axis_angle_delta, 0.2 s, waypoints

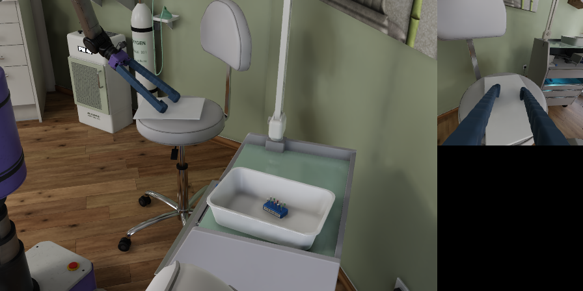R 828 -125 723, 10 -84 -54, -100 -7 -6, 80. Camera -655 -1233 1561, 75 43 -50, 51 -86 1

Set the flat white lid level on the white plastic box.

position: -0.8 0.7 -0.5; rotation: -0.15 0.26 0.95 3.6; gripper: 8.0
